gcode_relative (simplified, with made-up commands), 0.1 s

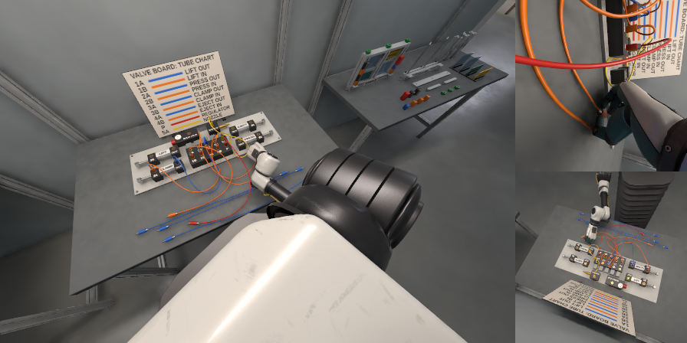R 371 -404 1, 11 -61 -79, 99 17 1, 7, tips 17 31 107, 18 63 108, 6 43 74, -10 40 66, -21 39 59. Base. Head -45 60. Camera 38 -51 695, 35 -35 -87, -71 -71 0

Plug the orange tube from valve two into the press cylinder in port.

G91 G1 X0.4 Y0.6 Z-0.2 A0.0 B0.0 C2.7 S1.5
M100 (index) 0.4 -2.8 -0.4
